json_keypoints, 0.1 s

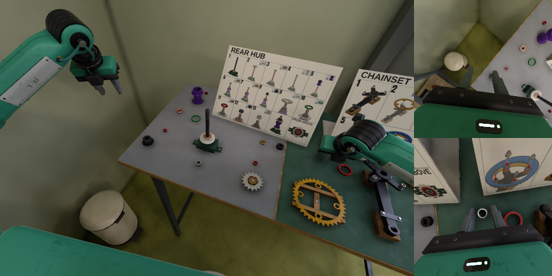R 629 -325 29, 46 -7 -88, -16 -99 0, 38. L 588 437 222, 32 11 -94, 34 -94 0, 44. Base. Camera 133 17 559, 67 14 -73, 20 -98 0
{"right": {"points": [573.5, -316.3, 135.4, 633.1, -296.6, 29.1, 624.1, -353.9, 29.3]}, "left": {"points": [549.4, 423.3, 334.3, 599.1, 406.8, 221.7, 577.6, 467.2, 221.6]}, "base": [0.0, 0.0, 0.000]}

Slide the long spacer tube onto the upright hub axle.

{"right": {"points": [572.9, -316.3, 132.0, 632.6, -296.6, 25.8, 623.6, -353.9, 25.9]}, "left": {"points": [549.5, 423.2, 334.4, 599.2, 406.8, 221.7, 577.7, 467.1, 221.7]}, "base": [0.0, 0.1, 0.000]}
